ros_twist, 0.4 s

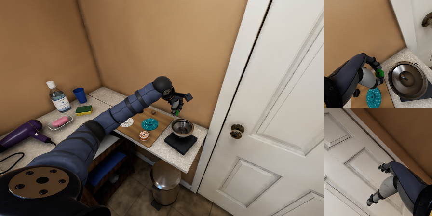R 519 -397 474, 98 22 2, 21 -96 18, 96, tips 15 -12 123, 21 106 124, 4 106 125, -13 107 122, -28 104 102. L 609 279 161, 2 0 -100, -100 -1 -2, 23, tips 16 -28 124, 23 -66 125, 7 -67 126, -10 -43 57, -22 -41 52. Base. Head 33 38. Camera 122 47 598, 66 43 -61, 55 -84 0

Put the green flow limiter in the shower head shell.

right_twist: {linear: {x: 0.000, y: 0.000, z: 0.000}, angular: {x: 0.00, y: 0.00, z: 0.00}}
right_gripper: {position: 0.096}
right_thumb: {thumb_x: 0.000, thumb_y: 0.000, thumb_z: 0.000}
right_index: {index_x: 0.000, index_y: 0.000, index_z: 0.000}
right_middle: {middle_x: 0.000, middle_y: 0.000, middle_z: 0.000}
right_ring: {ring_x: 0.000, ring_y: 0.000, ring_z: 0.000}
right_little: {little_x: 0.000, little_y: 0.000, little_z: 0.000}
left_twist: {linear: {x: -0.076, y: -0.127, z: 0.000}, angular: {x: 0.01, y: -0.02, z: -0.15}}
left_gripper: {position: 0.009}
left_thumb: {thumb_x: 0.000, thumb_y: 0.000, thumb_z: 0.000}
left_index: {index_x: 0.000, index_y: 0.000, index_z: 0.000}
left_middle: {middle_x: 0.000, middle_y: 0.000, middle_z: 0.000}
left_ring: {ring_x: 0.000, ring_y: 0.000, ring_z: 0.000}
left_little: {little_x: 0.000, little_y: 0.000, little_z: 0.000}
cmd_vel: {linear: {x: 0.000, y: 0.000}, angular: {z: 0.000}}
head: {pan: 0.00, tilt: 0.00}
